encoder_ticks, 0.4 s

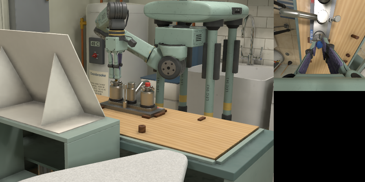R joints 75 114 -62 118 -55 101 -44, 576 -46 147, 0 0 -100, 99 10 0, 18. Torso joints 573. Camera 1732 893 412, -79 -57 -22, -59 81 2
2905,3347,1345,3386,1422,3198,1547,18,573

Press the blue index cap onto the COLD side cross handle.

2906,3338,1333,3400,1410,3187,1551,10,573
